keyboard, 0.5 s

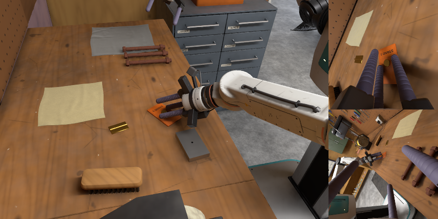R 10 375 1011, -24 32 -92, -95 9 28, 116. L 11 543 641, -75 56 36, 62 42 66, 38. Camera 569, 2 65 76, 100 -2 0

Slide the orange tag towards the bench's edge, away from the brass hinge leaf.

L> d42 f1 w13
